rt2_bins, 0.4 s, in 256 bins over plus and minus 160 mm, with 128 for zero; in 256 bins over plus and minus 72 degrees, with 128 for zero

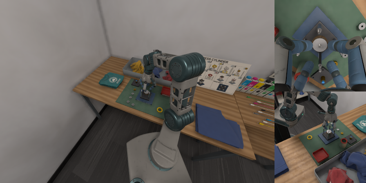R 534 -29 152, 0 0 -100, 55 83 0, 50, tips 0 -35 157, 35 0 158, 0 34 158, -34 0 158. Base. Camera 16 150 732, 64 -12 -76, -18 -98 0

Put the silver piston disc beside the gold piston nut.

0 128 128 95 128 128 128 175 128 128 128 128 128 128 128 128 128 128 128 128 128 128 128
